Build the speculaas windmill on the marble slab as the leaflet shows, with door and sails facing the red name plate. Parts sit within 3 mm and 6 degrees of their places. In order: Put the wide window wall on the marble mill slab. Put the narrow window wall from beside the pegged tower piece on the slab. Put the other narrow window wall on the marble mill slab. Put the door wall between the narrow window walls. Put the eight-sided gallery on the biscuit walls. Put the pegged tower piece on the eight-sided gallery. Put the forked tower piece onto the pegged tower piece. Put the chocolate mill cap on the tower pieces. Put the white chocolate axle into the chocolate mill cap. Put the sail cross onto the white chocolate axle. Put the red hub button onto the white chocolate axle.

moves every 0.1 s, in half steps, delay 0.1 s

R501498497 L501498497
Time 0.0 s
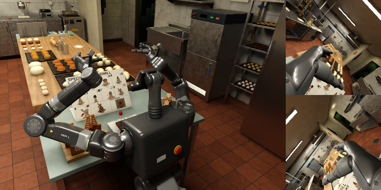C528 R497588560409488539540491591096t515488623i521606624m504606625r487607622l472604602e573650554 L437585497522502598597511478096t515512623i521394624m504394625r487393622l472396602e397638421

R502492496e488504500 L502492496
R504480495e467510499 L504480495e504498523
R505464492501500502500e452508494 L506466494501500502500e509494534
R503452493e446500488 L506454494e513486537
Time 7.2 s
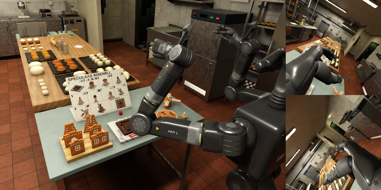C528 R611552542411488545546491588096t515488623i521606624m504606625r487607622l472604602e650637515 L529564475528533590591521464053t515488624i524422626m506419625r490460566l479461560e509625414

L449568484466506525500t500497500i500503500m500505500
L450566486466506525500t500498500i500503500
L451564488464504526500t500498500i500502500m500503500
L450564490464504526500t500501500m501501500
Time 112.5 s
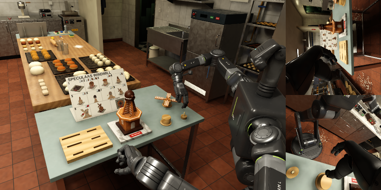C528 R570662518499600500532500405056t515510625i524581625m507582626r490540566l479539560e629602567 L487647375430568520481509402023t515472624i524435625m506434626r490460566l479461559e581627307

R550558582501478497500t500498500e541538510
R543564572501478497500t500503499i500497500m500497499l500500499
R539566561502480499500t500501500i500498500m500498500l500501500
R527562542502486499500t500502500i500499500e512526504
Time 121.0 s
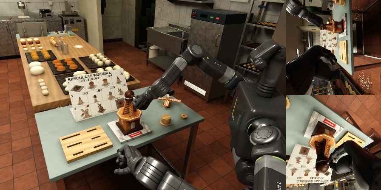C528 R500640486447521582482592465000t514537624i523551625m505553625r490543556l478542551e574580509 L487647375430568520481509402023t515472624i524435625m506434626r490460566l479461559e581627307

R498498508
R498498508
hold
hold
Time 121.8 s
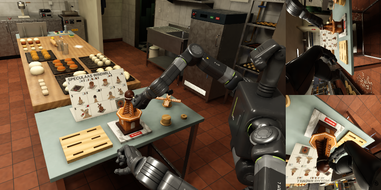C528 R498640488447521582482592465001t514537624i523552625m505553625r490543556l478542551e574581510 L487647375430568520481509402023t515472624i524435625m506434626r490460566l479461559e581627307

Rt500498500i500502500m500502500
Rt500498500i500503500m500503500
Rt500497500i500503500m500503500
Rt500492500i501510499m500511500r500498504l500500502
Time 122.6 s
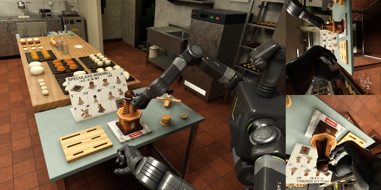C528 R498640488447521582483592466017t515530624i524563625m506563625r490541561l478540555e573581510 L487647375430568520481509402023t515472624i524435625m506434626r490460566l479461559e581627307

R510496489499502503500t500486500i500515500m500514500r500500502l500500502
R520492474498502504500t500482500i500517500m500518500r500500502l500500502
R524488467493498500500t500486500i500513500m500514500r500500502
R523488472487494494500m500508500r500500502
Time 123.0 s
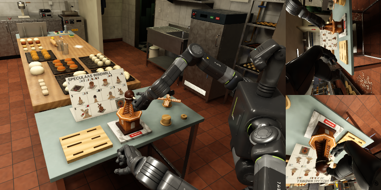C528 R500639484447521582482592465048t515516624i524579625m506579625r490541564l478540558e573580508 L487647375430568520481509402023t515472624i524435625m506434626r490460566l479461559e581627307

R519488484478488487500i500503500l501500501
R511490496474484483500
R508490502470482481500
R509492504468480482500
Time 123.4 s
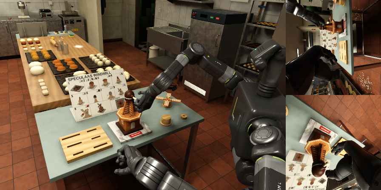C528 R503638481443537573494587451059t515510624i524583625m506584625r490541566l479540559e575580513 L487647375430568520481509402023t515472624i524435625m506434626r490460566l479461559e581627307

R510492505467480485500
R511492507467478487500
R511492510465478488500
R510492513466480490500
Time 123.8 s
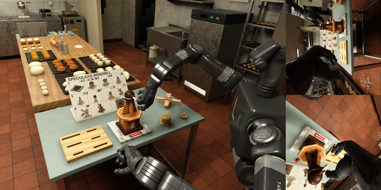C528 R504638481439558554510574433059t515510624i524584625m506584625r490541566l479540559e579583525 L487647375430568520481509402023t515472624i524435625m506434626r490460566l479461559e581627307

R509494515465480493500
R509494515463482497500
R511496519462482499500
R512496521462482499500
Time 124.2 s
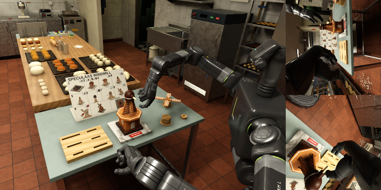C528 R506637482436570530523555420059t515510624i524584625m506584625r490541566l479540559e584590537 L487647375430568520481509402023t515472624i524435625m506434626r490460566l479461559e581627307

R513498522462484502500
R513498522463486504500
R514500524462488507500
R515500526461488509500
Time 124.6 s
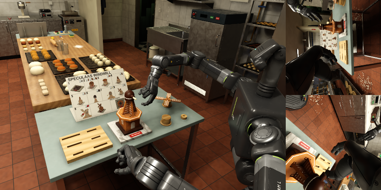C528 R508637485433574505531534411059t515510624i524584625m506584625r490541566l479540559e590599547 L487647376430568520481509402023t515472624i524435625m506434626r490460566l479461559e581627307

R515502528461492512500
R516502530461494512500
R518504534460498515500
R519506535461500517500
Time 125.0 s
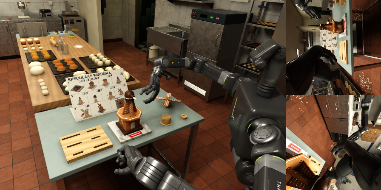C528 R510637490427566482534512407059t515510624i524584625m506584625r490541566l479540559e599611556 L487647375430568520481509402023t515472624i524435625m506434626r490460566l479461559e581627307

R521506534464504517500
R522506536464506517500
R523508538464510517500
R521510539464514517500
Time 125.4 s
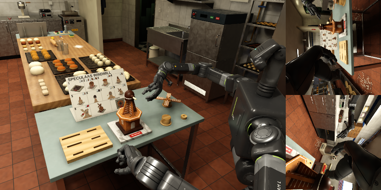C528 R513638495421553471531495405059t515510624i524584625m506584625r490541566l479540559e611622563 L487647376430568520481509402023t515472624i524435625m506434626r490460566l479461559e581627307

R522510540465518516500
R523510542470520516500
R526512543472524515500
R526514543471526513500
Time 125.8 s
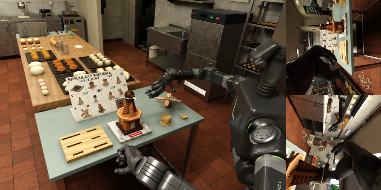C528 R517640504411535471521474406059t515510624i524584625m506584625r490541566l479540559e624631566 L487647376430568520481509402023t515472624i524435625m506434626r490460566l479461559e581627307

R527514545473530509500
R525514546476532507500
R528514546479534503500
R529516548479536501500
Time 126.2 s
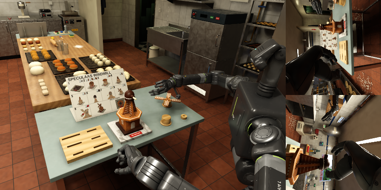C528 R522642513405526484504458409059t515510624i524584625m506584625r490541566l479540559e638637567 L488647376430568520481509402023t515472624i524435625m506434626r490460566l479461559e581627307

R530518550482536497500
R528520551482536494500
R528520551482536490500
R528520551483536487500
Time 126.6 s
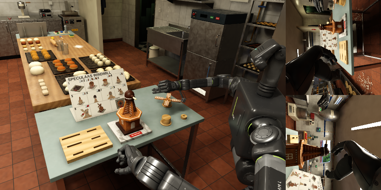C528 R528646524404527504481447417059t515510624i524584625m506584625r490541566l479540559e650642566 L488647376430568520481509402023t515472624i524435625m506434626r490460566l479461559e581627307

R528520551485536486500
R528520551485536483500
R528520551484536481500
R527520549484534481500
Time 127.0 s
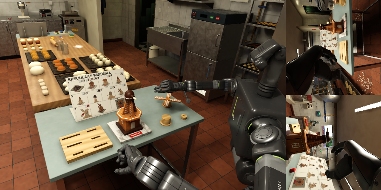C528 R534650534411539523457442431059t515510624i524584625m506584625r490541566l479540559e660648562 L488647376430568520481509402023t515472624i524435625m506434626r490460566l479461559e581627307

R526522547482534483500
R523524547482532483500
R525524546481532481500
R525524546482532478500e513512490
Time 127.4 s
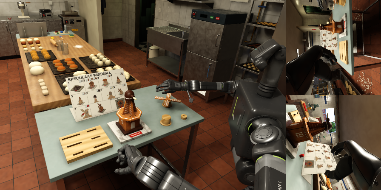C528 R539656544423553536436442449059t515510624i524584625m506584625r490541566l479540559e666651559 L488647376430568520481509402023t515472624i524435625m506434626r490460566l479461559e581627307

R524524544480530479500e509510492
R523526542480530479500e505504497
R521526543480530479500
R522526540480530479500
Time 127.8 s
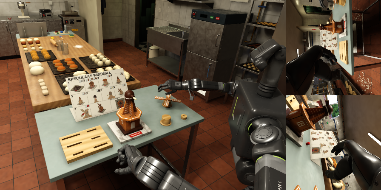C528 R545661553440568542420447472059t515510624i524584625m506584625r490541566l479540559e668652558 L488647376430568520481509402023t515472624i524435625m506434626r490460566l479461559e581627307

R521526539478528478500
R519528535478526478500
R516526535477526477500
R517528532477526477500
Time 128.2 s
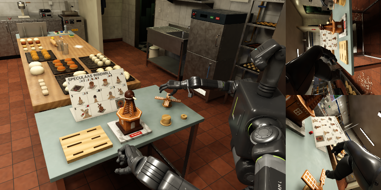C528 R550667560458581540410456495059t515510624i524584625m506584625r490541566l479540559e668651559 L488647376430568520481509402023t515472624i524435625m506434626r490460566l479461559e581627307

R516526530477524477500
R514526527477522477500
R511526526474520476500
R509526523471518475500
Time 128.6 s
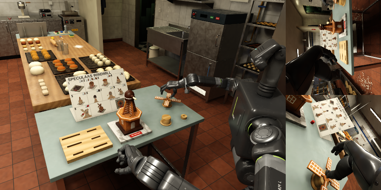C528 R553672565475591533406470514059t515510624i524584625m506584625r490541566l479540559e664647561 L488647376430568520481509402023t515472624i524435625m506434626r490460566l479461559e581627307

R507524519471514475500
R505522516470508478500
R503516510476502484500
R501508506483498491500
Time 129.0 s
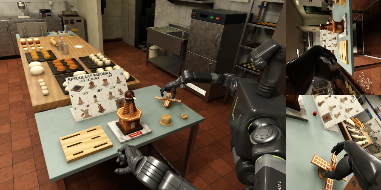C528 R555678568493599516404489527059t515510624i524584625m506584625r490541566l479540559e659640565 L488647376430568520481509402023t515472624i524435625m506434626r490460566l479461559e581627307

R501504502488496496500
R499502503489496497500
R499502503489496497500
R499504503491496496500
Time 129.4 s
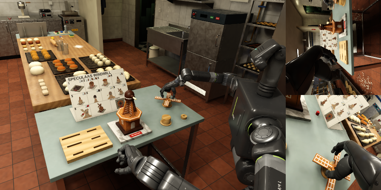C528 R556680568498600504403497526059t515510624i524584625m506584625r490541566l479540559e658639565 L488647376430568520481509402023t515472624i524435625m506434626r490460566l479461559e581627307

R498502501493496497500
R500500500
hold
hold
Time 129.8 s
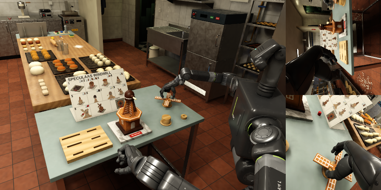C528 R556680569500600500403500524059t515510624i524584625m506584625r490541566l479540559e657639566 L488647376430568520481509402023t515472624i524435625m506434626r490460566l479461559e581627307

hold
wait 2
R497500499
hold
R499500498
